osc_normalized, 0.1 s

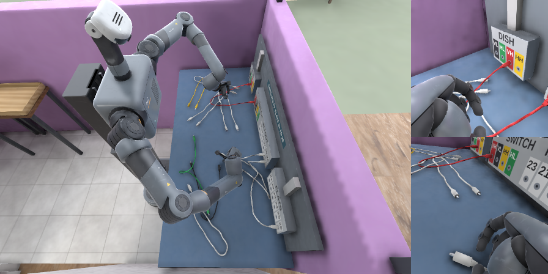R 460 -96 16, -35 21 -91, 66 75 -8, 8, tips 18 29 108, 26 64 109, 6 44 75, -13 40 67. L 480 263 137, 39 -13 -91, -12 -99 9, 6, tips 18 -31 107, 25 -62 109, 6 -44 75, -13 -40 67. Base. Camera 372 -569 984, -3 53 -85, 100 -1 -4

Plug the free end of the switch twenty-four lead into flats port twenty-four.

[-0.003, 0.001, -0.030, 0.000, 0.000, 0.000, 0.82, 0.000, 0.000, 0.000, 0.000, 0.000, 0.000, 0.000, 0.000, 0.000, 0.000, 0.000, 0.000, 0.000, 0.000, 0.000, 0.000, 0.000, 0.000, 0.88, 0.000, 0.000, 0.000, 0.000, 0.000, 0.000, 0.000, 0.000, 0.000, 0.000, 0.000, 0.000, 0.000, 0.000, 0.000]
